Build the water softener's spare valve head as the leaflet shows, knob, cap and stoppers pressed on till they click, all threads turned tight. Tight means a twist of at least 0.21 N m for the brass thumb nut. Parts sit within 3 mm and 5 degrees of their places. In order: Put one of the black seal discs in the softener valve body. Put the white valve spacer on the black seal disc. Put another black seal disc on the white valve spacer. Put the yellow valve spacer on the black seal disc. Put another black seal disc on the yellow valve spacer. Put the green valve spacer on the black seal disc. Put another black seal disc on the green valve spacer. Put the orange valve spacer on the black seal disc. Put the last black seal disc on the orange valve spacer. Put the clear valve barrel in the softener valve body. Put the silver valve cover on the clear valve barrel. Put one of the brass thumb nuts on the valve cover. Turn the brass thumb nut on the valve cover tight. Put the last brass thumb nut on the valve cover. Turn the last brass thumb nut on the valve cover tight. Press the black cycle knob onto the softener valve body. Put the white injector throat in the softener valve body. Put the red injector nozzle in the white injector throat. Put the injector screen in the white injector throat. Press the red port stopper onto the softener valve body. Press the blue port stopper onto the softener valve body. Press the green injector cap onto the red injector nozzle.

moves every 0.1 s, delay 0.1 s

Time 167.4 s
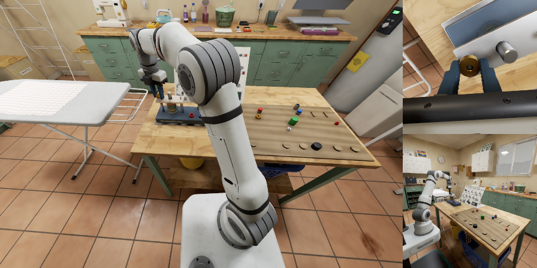C551 R447599387500600500586500448028e501531313

R502500500500557500500
R502500499500557500500
R502500499500556500500
R503500498500556500500
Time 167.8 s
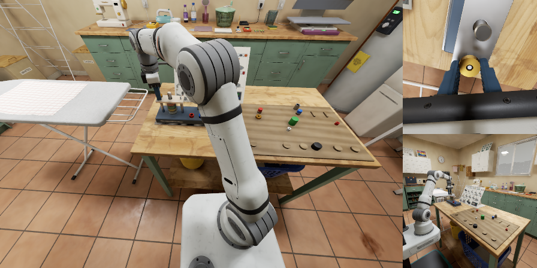C551 R447599387500600500519500402028e501532313

R502500498500556500500
R502500497500556500500
R502500497500556500500
R502500497500556500500
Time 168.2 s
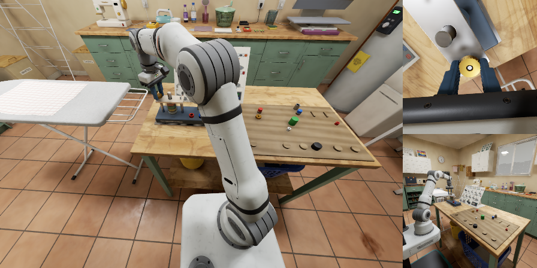C551 R447599387500600500440500420028e501532313

R502500496499556501500
R501500496499556501500
R501500496499556500500
R500500496499556500500
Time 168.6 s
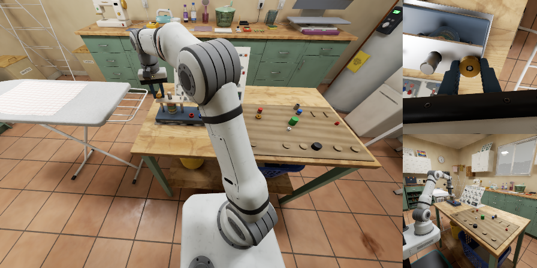C551 R447599388500600501402500481028e502532312

R500500496499556501500
R500500496500556501500
R499500496500556501500
R499500496499556501500
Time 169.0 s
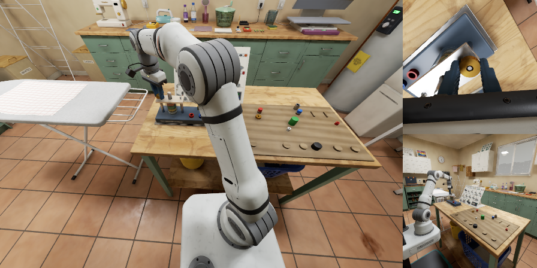C551 R447599387501600501427500568028e501532312

R499500497500556501500
R499500497500556501500
R499500497500556501500
R499500497500556502500
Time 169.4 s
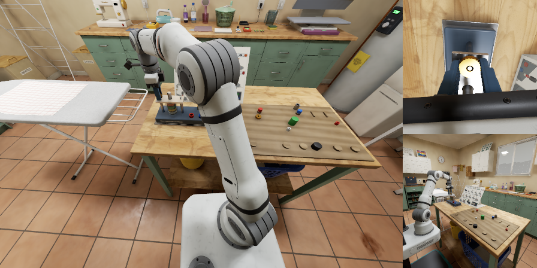C551 R447599387501600500502500600028e501532313

R499500498501556501500
R499500498500543501500
R499500498500521500500
hold
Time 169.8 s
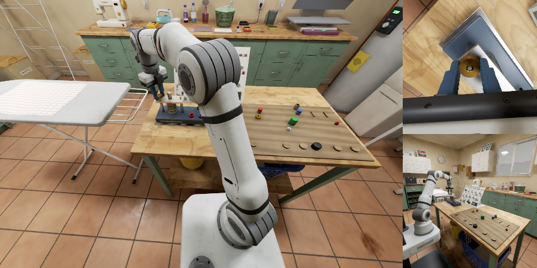C551 R447599387500600500565500576028e501532313

hold
R499500499500500500510
R499500499500500500509
hold
